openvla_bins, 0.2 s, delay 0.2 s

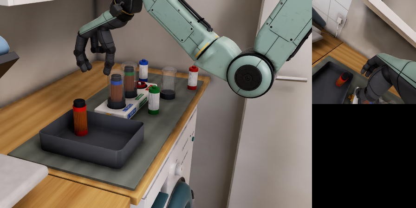R -168 -104 877, -5 91 41, -91 -21 37, 48, tips 20 22 149, 31 90 150, 8 90 150, -13 48 79. Camera 474, 4 -91 -41

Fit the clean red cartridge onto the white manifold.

157 121 151 129 134 130 108 128 128 128 128 128 128 128 128 128 128 128 128
